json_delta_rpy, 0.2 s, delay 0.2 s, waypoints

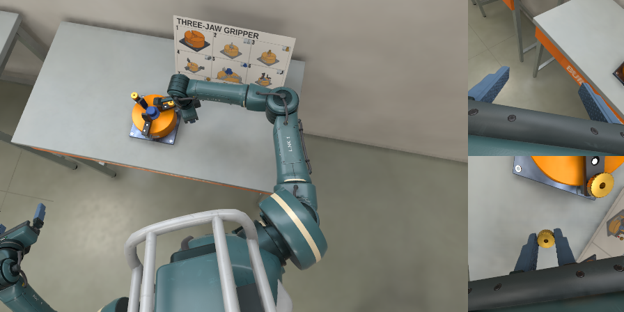R 537 -198 116, -1 0 -100, 96 -27 -1, 26. L 488 384 239, 74 -6 -67, -8 -100 0, 110. Base. Camera 108 -102 1079, 22 -14 -97, -56 -83 -1

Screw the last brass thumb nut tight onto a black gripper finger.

{"right": {"position": {"x": 25.6, "y": 91.3, "z": 40.0}, "rotation": {"roll": 0.0, "pitch": -0.1, "yaw": -0.1}, "grip": 0.00}, "left": {"position": {"x": 0.3, "y": -0.4, "z": 0.9}}, "base": {"forward": 0.0, "left": -0.2, "turn_left": 0.0}}
